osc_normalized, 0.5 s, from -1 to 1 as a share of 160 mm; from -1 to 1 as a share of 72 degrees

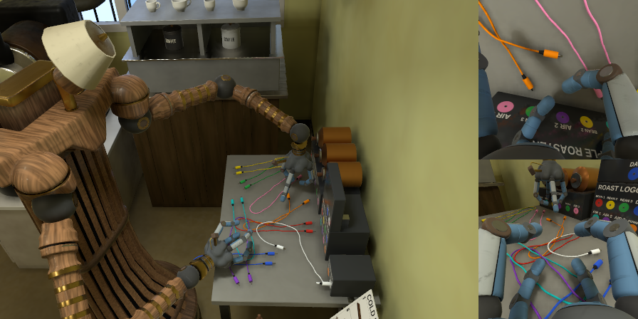R 560 104 97, 43 90 -5, 62 -34 -70, 76, tips 0 -48 179, 48 0 179, 0 48 179, -48 0 179. L 702 485 73, 1 0 -100, -97 25 -1, 24, tips 0 21 163, 144 0 160, 0 -22 163, -146 0 157. Base. Camera 921 -841 1328, -27 72 -64, 95 32 -5

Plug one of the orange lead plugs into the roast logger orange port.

[0.000, 0.000, 0.000, 0.000, 0.000, 0.000, 0.22, 0.000, 0.000, 0.000, 0.000, 0.000, 0.000, 0.000, 0.000, 0.000, 0.000, 0.000, 0.000, -0.169, -0.091, -0.191, 0.002, 0.004, 0.350, 0.76, 0.000, 0.000, 0.000, 0.000, 0.000, 0.000, 0.000, 0.000, 0.000, 0.000, 0.000, 0.000, 0.000, 0.000, 0.000]
